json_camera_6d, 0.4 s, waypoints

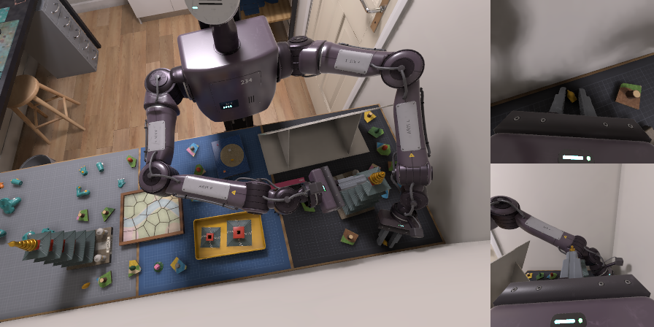R 305 44 622, 96 -27 3, 26 88 -39, 0. L 481 270 804, -8 84 53, -97 -19 16, 25. Base. Camera 897, -8 -38 -92
{"right": {"position": [0.305, 0.044, 0.622], "rotation": [-0.076, -0.385, -0.920, 0.258, 0.884, -0.391], "gripper": 0.000}, "left": {"position": [0.481, 0.270, 0.804], "rotation": [-0.239, 0.504, -0.830, -0.968, -0.194, 0.160], "gripper": 0.025}, "base": [0.000, 0.000, 0.000]}

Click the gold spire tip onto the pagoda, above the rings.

{"right": {"position": [0.305, 0.044, 0.622], "rotation": [-0.078, -0.385, -0.920, 0.259, 0.883, -0.391], "gripper": 0.000}, "left": {"position": [0.481, 0.270, 0.804], "rotation": [-0.238, 0.505, -0.830, -0.968, -0.194, 0.160], "gripper": 0.019}, "base": [0.000, 0.000, 0.000]}
